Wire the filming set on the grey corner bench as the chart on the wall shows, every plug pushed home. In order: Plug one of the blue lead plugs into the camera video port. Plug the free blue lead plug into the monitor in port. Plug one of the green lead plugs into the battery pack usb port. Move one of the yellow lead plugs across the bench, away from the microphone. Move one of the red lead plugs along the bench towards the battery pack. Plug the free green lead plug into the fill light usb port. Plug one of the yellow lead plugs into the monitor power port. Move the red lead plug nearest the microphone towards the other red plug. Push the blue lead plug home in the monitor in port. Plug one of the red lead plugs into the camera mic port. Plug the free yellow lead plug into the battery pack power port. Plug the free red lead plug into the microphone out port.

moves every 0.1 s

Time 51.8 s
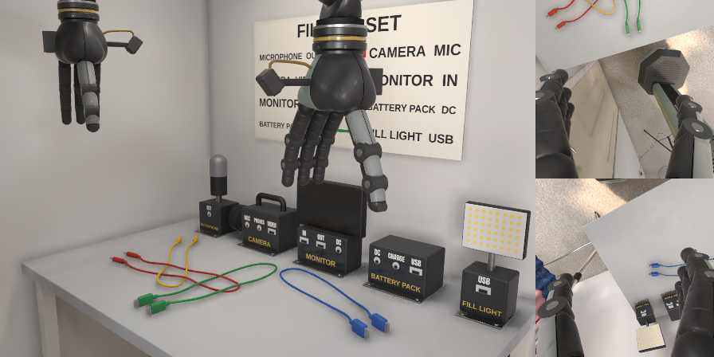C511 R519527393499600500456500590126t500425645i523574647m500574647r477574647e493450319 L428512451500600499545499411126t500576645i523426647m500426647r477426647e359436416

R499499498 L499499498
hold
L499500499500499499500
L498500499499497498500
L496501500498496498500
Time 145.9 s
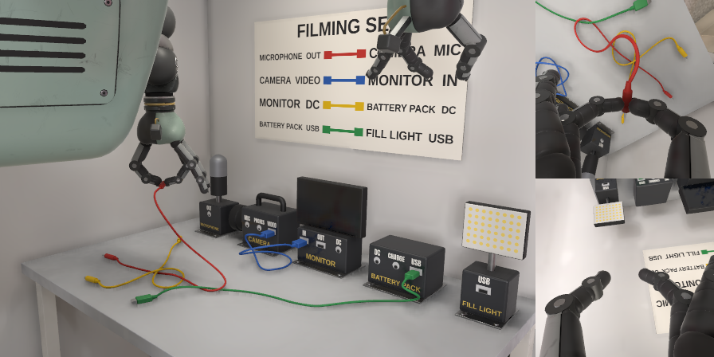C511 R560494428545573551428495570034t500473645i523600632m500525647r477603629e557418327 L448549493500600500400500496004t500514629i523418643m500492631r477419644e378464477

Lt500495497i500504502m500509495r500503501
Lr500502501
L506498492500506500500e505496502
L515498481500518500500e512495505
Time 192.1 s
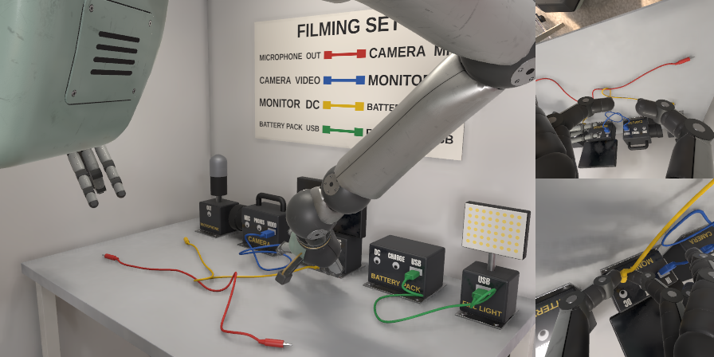C511 R524586480515564575423460549005t500487645i523578645m500510647r477584643e565487391 L423548474523597511454501589023t500521629i523398629m500481630r477398629e339457442

R503495501500501500500
R506492503
R507491504500501500500
R507492504
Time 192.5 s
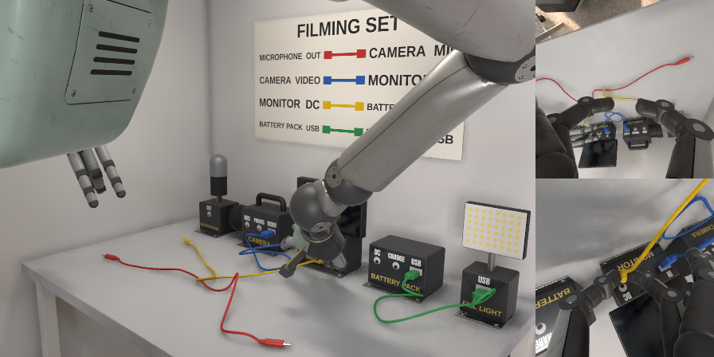C511 R527583482515564575423460550005t500487645i523578645m500510647r477584643e566486390 L423548474523597511454501589023t500521629i523398629m500481630r477398629e339457442

R506495505
R505497505
R503498503
hold
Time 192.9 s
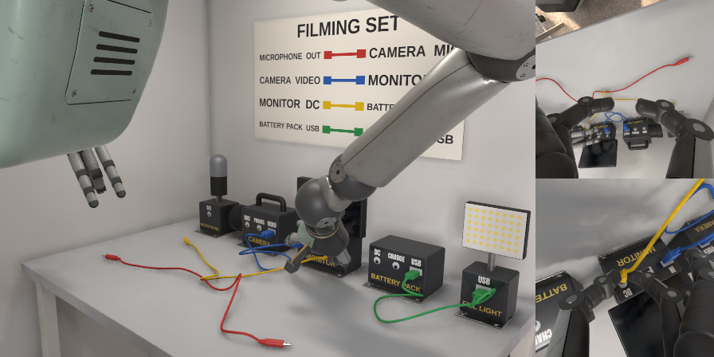C511 R529583484516564575423460550005t500487645i523578645m500510647r477584643e566485390 L423548474523597511454501589023t500521629i523398629m500481630r477398629e339457442

hold
hold
hold
R501499501t500515493i500501500m500478489r500505497
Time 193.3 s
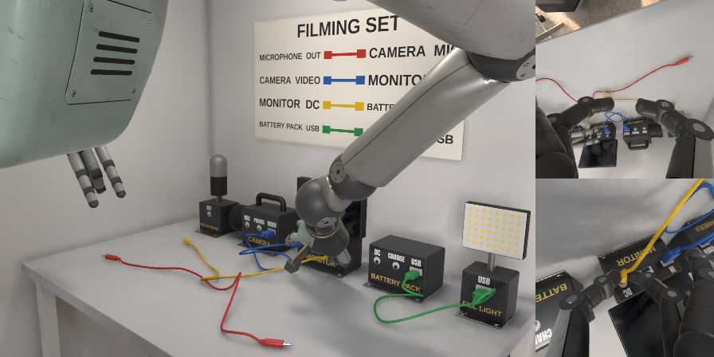C511 R529583484516564575423460550005t500487645i523578645m500510647r477584643e567485390 L423548474523597511454501589023t500521629i523398629m500481630r477398629e339457442

R503499502t500523488i500502499m500467480r500506496
R504499503t500526485i500501500m500462475e497498505
R504499504r500503498
R504499504i500499501
